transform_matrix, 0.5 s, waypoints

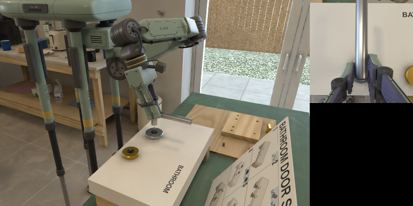R 505 -343 203, 37 -5 -93, -15 -99 0, 18. Base. Camera 710 -949 529, -29 86 -42, 95 32 -1
matrix: 0.918 -0.148 0.368 0.505 -0.139 -0.989 -0.051 -0.343 0.371 -0.004 -0.928 0.203; gripper: 0.018
base: 0.000 0.000 0.000

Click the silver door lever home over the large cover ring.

matrix: 0.916 -0.149 0.372 0.504 -0.138 -0.989 -0.055 -0.344 0.376 -0.001 -0.927 0.194; gripper: 0.007
